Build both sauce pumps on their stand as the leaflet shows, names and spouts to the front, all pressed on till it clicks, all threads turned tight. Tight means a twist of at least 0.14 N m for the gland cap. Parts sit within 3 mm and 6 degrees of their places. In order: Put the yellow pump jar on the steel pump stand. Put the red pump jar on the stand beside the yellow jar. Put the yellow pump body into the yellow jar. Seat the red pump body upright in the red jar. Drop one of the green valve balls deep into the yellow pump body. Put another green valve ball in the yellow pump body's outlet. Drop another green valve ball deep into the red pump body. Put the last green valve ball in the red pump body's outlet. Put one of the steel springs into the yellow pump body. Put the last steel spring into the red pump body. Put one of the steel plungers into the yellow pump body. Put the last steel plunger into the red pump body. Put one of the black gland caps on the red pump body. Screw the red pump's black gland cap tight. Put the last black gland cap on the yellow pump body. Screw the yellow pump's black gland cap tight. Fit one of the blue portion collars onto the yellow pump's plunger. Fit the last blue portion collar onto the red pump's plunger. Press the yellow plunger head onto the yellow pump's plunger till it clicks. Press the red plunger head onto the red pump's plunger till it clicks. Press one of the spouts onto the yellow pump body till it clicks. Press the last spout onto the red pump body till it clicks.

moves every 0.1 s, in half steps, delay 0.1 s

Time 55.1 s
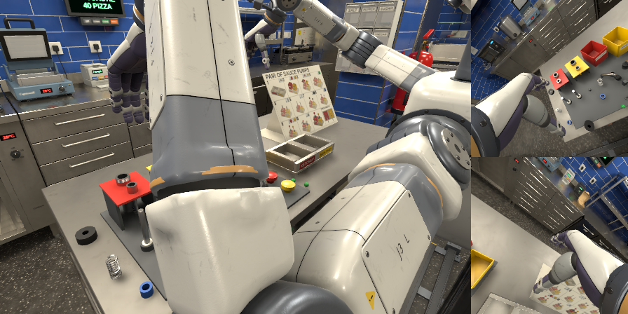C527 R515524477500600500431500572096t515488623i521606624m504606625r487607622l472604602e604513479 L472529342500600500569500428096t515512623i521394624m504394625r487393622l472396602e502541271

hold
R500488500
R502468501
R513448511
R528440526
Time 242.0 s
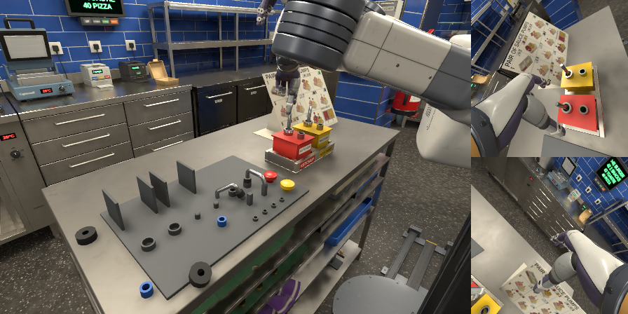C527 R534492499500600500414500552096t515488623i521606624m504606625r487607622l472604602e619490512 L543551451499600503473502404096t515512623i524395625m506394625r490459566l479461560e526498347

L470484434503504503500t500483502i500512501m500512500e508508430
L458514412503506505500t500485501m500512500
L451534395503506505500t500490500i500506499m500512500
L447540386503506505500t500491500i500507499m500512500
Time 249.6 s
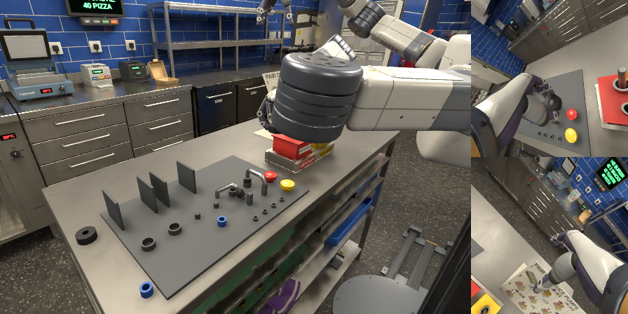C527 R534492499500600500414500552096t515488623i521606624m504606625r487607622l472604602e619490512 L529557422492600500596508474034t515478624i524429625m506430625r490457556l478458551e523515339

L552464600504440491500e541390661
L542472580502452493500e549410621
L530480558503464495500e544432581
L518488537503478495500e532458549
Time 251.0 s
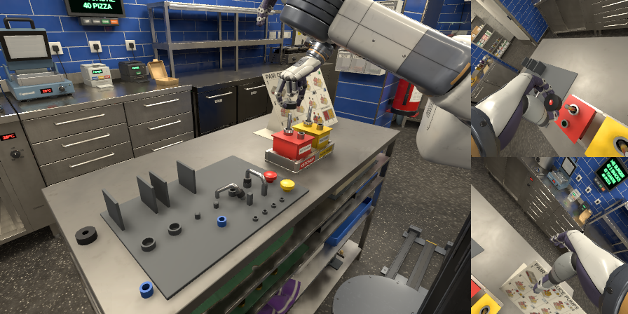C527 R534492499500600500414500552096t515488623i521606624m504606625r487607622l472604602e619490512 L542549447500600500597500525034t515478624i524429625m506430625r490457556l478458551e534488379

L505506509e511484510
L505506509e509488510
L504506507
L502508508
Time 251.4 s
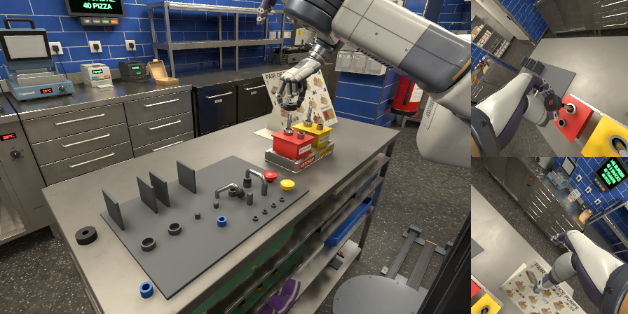C527 R534492499500600500414500552096t515488623i521606624m504606625r487607622l472604602e619490512 L543551449500600500597500525034t515478624i524429625m506430625r490457556l478458551e535486380

L502508508
L503508510
L505508509
L505508509
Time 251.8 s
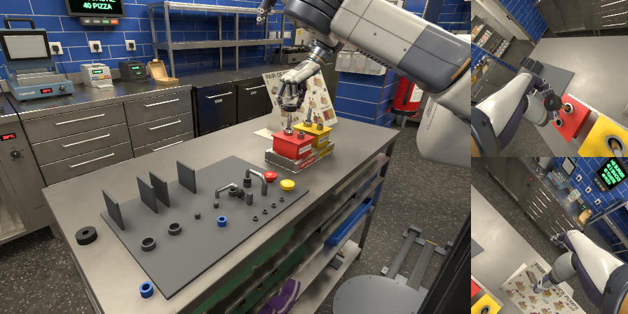C527 R534492499500600500414500552096t515488623i521606624m504606625r487607622l472604602e619490512 L543552450500600500597500525034t515478624i524429625m506430625r490457556l478458551e536487382

L502506508
L502508506
L501510504
L501512502
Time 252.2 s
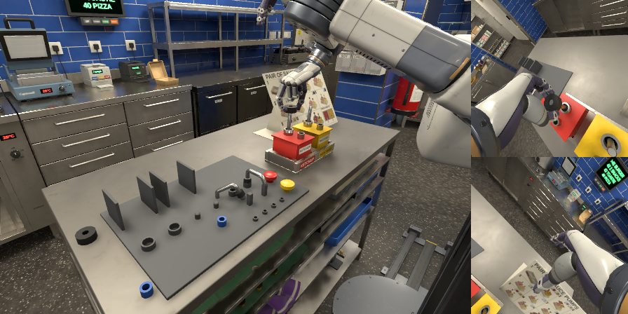C527 R534492499500600500414500552096t515488623i521606624m504606625r487607622l472604602e619490512 L544554452500600500597500525034t515478624i524429625m506430625r490457556l478458551e536488384

L500512500
L500512500
L500512500
L500510500
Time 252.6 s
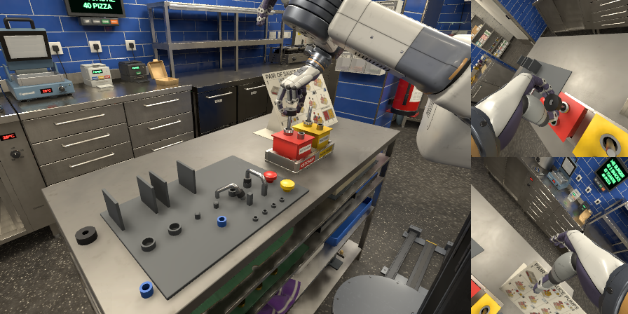C527 R534492499500600500414500552096t515488623i521606624m504606625r487607622l472604602e619490512 L544556452500600500597500525034t515478624i524429625m506430625r490457556l478458551e536489385

L500508500
L500506500
L500506500
L500506500
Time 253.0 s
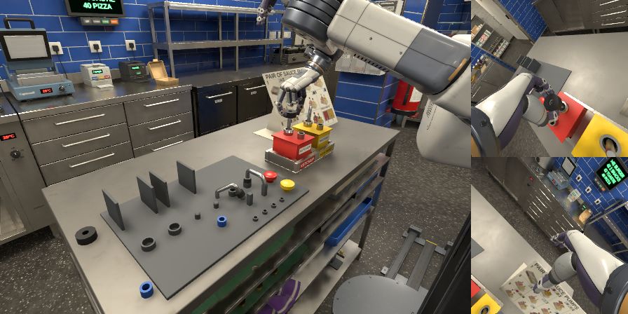C527 R534492499500600500414500552096t515488623i521606624m504606625r487607622l472604602e619490512 L544558452500600500597500525034t515478624i524429625m506430625r490457556l478458551e535490385

L500508500
L500508500
L502510499
L502512499
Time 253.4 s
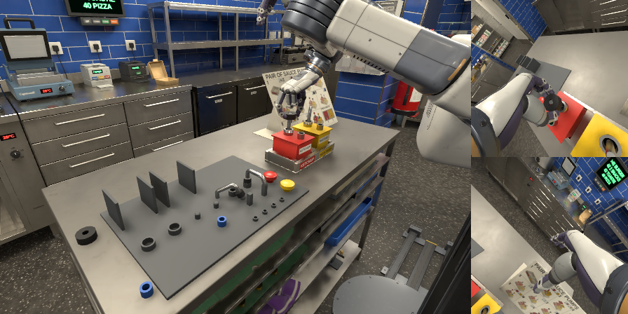C527 R534492499500600500414500552096t515488623i521606624m504606625r487607622l472604602e619490512 L544559452500600500597500525034t515478624i524429625m506430625r490457556l478458551e535491385

L499512498
L499512498
L500512500
L500512500
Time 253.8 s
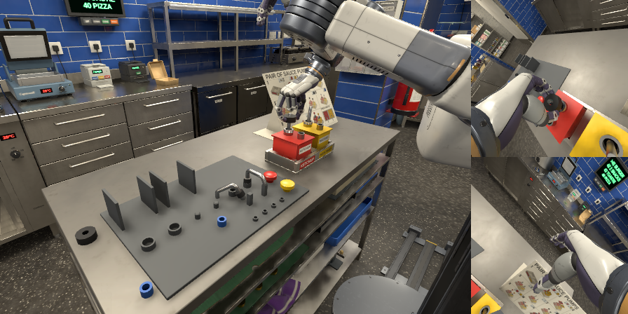C527 R534492499500600500414500552096t515488623i521606624m504606625r487607622l472604602e619490512 L544562451500600500597500525034t515478624i524429625m506430625r490457556l478458551e535492386

L500512500
L500512500
L500514500
L499512498
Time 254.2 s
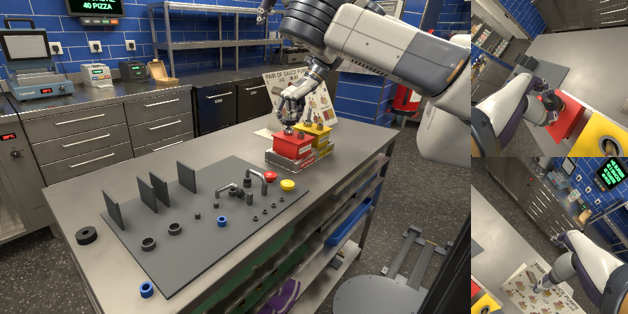C527 R534492499500600500414500552096t515488623i521606624m504606625r487607622l472604602e619490512 L544564452500600500597500525034t515478624i524429625m506430625r490457556l478458551e534493386

L499512498
L500512500e501502502
L500512500e501502502
L500512500e501502502
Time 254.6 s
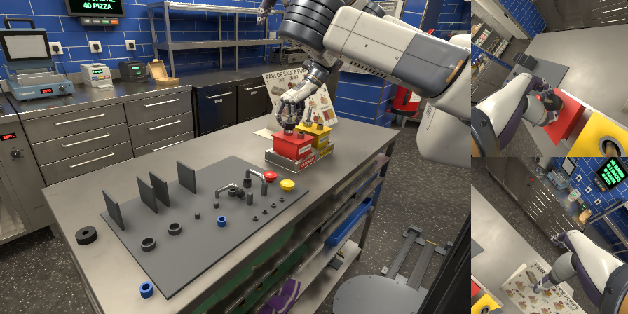C527 R534492499500600500414500552096t515488623i521606624m504606625r487607622l472604602e619490512 L544567451500600500597500525034t515478624i524429625m506430625r490457556l478458551e534495387

L500512500
L500512500
L500512500
L500512500
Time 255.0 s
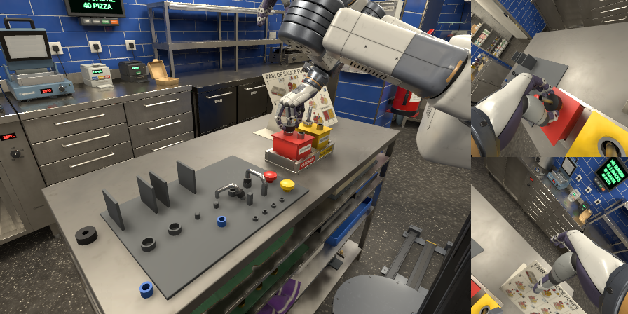C527 R534492499500600500414500552096t515488623i521606624m504606625r487607622l472604602e619490512 L544569451500600500597500525034t515478624i524429625m506430625r490457556l478458551e534495387

L500512500
L500510500
L500500500
hold
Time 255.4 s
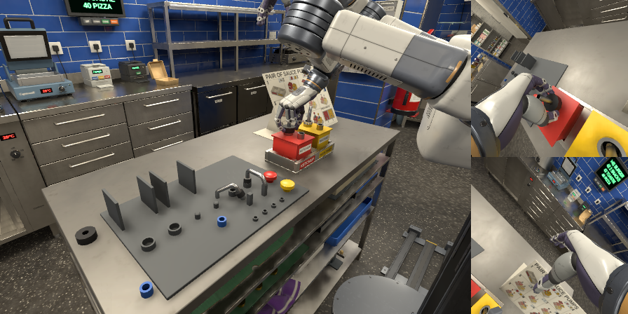C527 R534492499500600500414500552096t515488623i521606624m504606625r487607622l472604602e619490512 L544571451499600500597500525034t515478624i524429625m506430625r490457556l478458551e534496388

hold
hold
hold
hold
L500502500499544498500t502478494i499512497m500510496
